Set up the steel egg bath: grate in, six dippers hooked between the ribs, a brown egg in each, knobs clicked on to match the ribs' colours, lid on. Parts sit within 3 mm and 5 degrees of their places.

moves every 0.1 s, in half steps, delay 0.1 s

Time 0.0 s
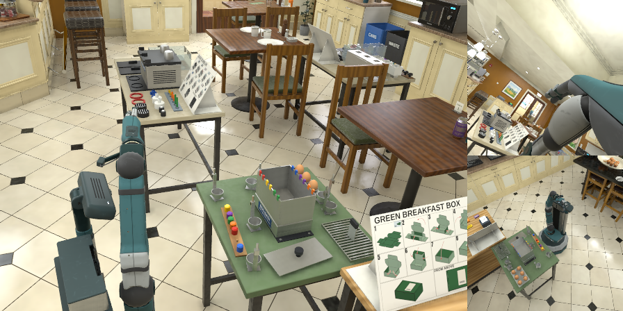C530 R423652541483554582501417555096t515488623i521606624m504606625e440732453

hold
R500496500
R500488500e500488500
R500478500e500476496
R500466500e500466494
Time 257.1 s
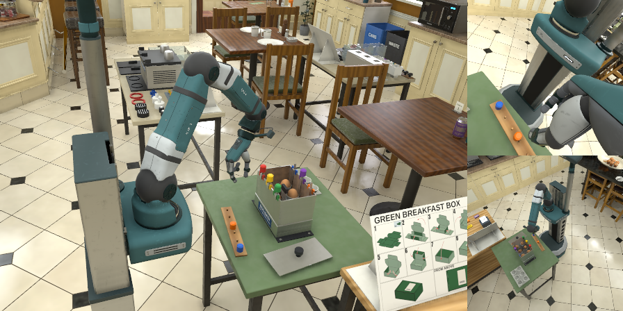C530 R512703554517598491420508440018t515524624i515571626m507543574e480594523

R486604492500480516500
R494610496
R498608498500498502500
R500606500
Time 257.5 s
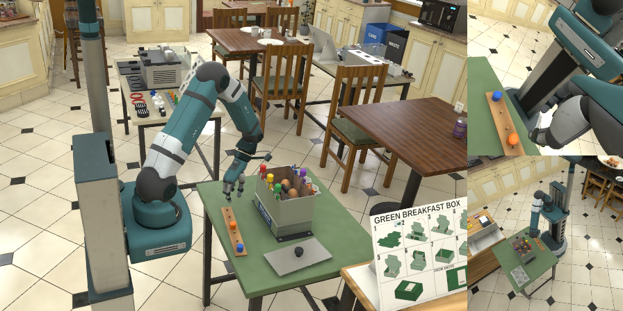C530 R509724552507599492428499431018t515524624i515571626m507543574e487603533

R500600500
R500580500
R500556498
R500528498
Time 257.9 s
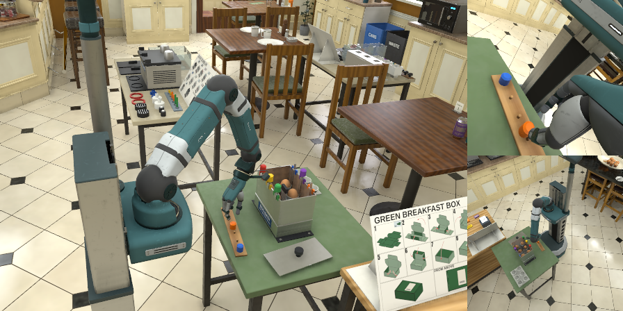C530 R509742553507599491428499431018t515524624i515571626m507543574e494616542

hold
hold
hold
R500516500
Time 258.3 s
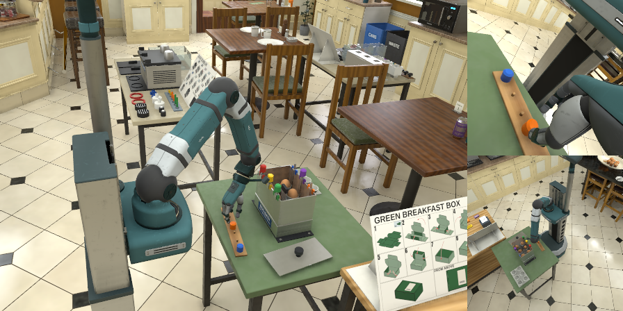C530 R509746552507599492428500431018t515524624i515571626m507543574e495618543

R502532500
R502536500502500500500
R500528498
R498516498
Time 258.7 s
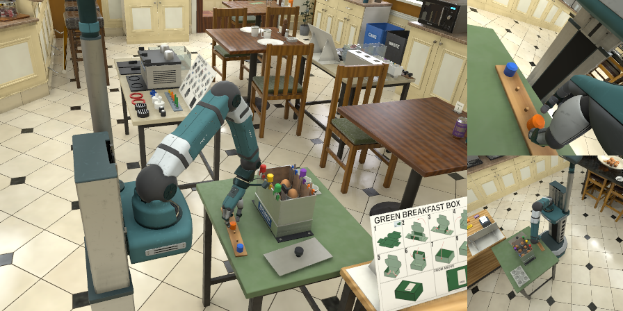C530 R509751552507599492428500431018t515524624i515571626m507543574e497622545

hold
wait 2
Rt500504500i500494500
hold
Rt500504500i500494500
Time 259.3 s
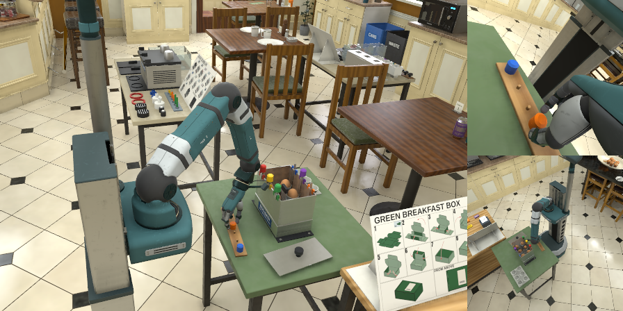C530 R509753552507599493428500431018t515524624i515570626m507543574e497623546

Rt500504500i500494500
Rt500504500i500494500
Rt501506499i501492498
Rt502521493i504478491m500500498
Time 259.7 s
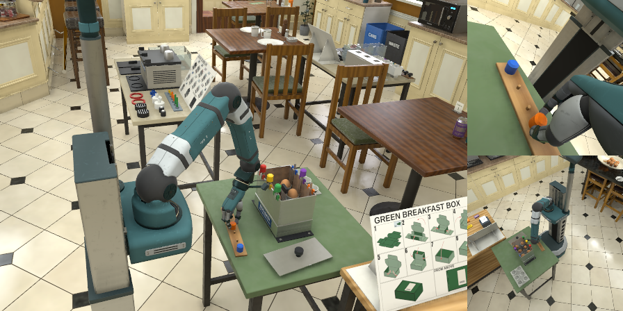C530 R509753552507599493428500431010t515528625i515564626m507543574e497623546

Rt504535484i507466482m500500497
Rt504539481i507464479m500500497
Rt505540481i508463479m500500497
Rt505539481m500500497
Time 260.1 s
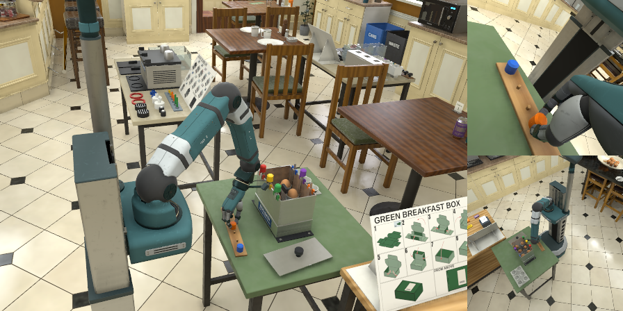C530 R509753552507599493428500431007t515530624i516561625m507543571e497623546

Rm500500497
Rm500500497
R500492500
R500480500m500500497
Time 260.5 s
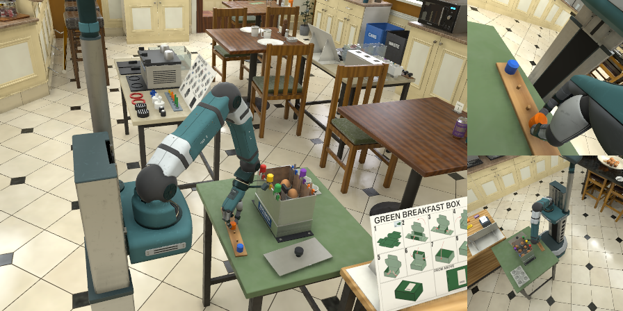C530 R509753552507599493428500431007t515530624i515561625m507543568e497623546

R500460500
R500436500
R500412500m500501498
R500396500
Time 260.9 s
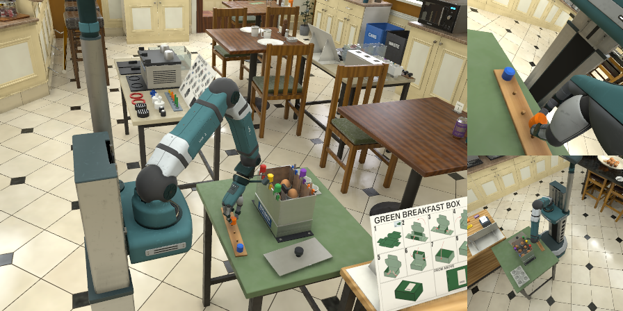C530 R509745552507599493428500431007t515530624i515561625m507543565e495617543

R502390500498504498500
R506388502498510494500
R516394504498520484500
R526406505497534474500
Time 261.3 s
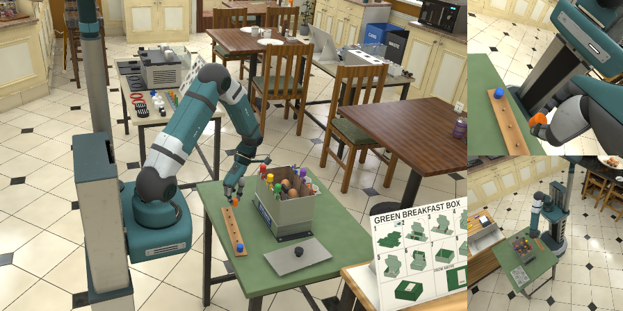C530 R510722552510599492426502433008t515530624i515561625m507544563e487603533

R536424507497546466500
R540446509499552464500
R540466509499554466500
R538478509499556468500
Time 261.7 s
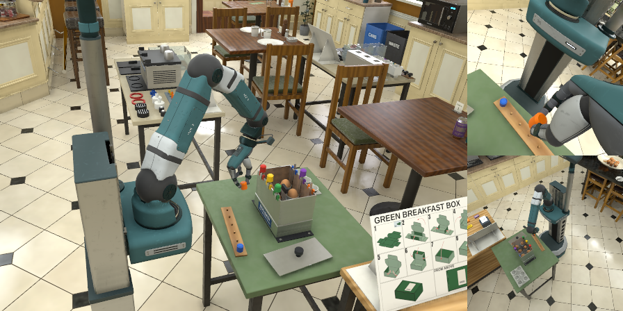C530 R517706554528595486412520457008t515530624i515561625m507544563e482595524

R540486509501556468500
R540488509503558470500
R540488509505558472500
R540488509505558472500
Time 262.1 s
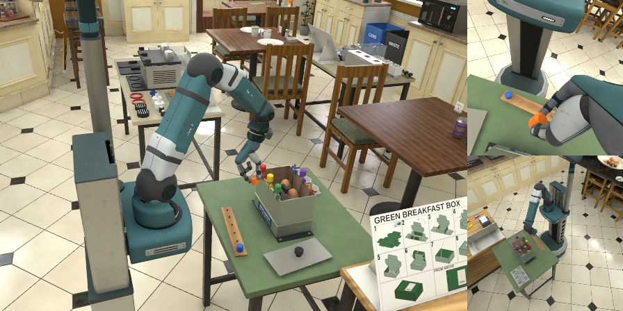C530 R526702555540587473409541495008t515530624i515561625m507544563e482594521

R542488509507558474500
R542488509507558476500
R542488509509560478500
R542488509509560478500
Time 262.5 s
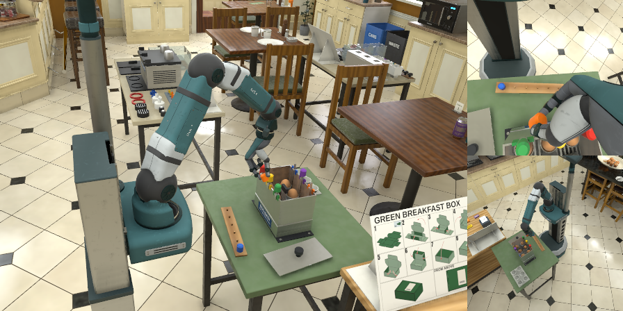C530 R535699556541581459424556534008t515530624i515561625m507544563e484593519

R544486507512560480500
R544486507514560482500
R544486507516560482500
R544486505516560484500
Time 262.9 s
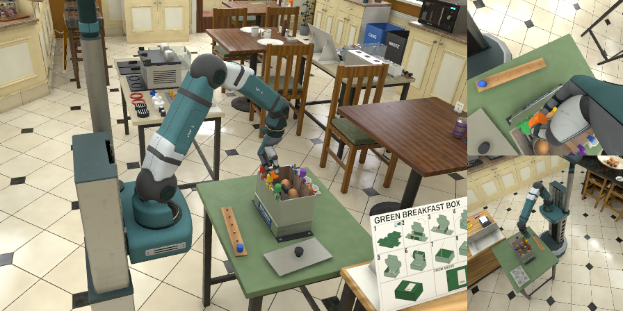C530 R544696558532580449455560566008t515530624i515561625m507544563e485593517

R544486505518560486500
R544486505518560486500
R544486505520558488500
R544486503522558487500
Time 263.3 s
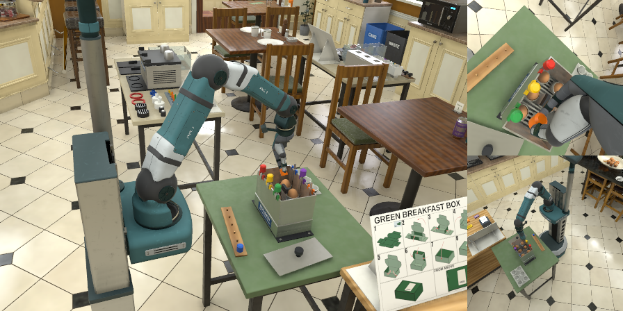C530 R552694559517583447496554584008t515530624i515561625m507544563e486593515

R544486503524558487500
R544486501526558489500
R544486501526558489500
R544486501528558491500
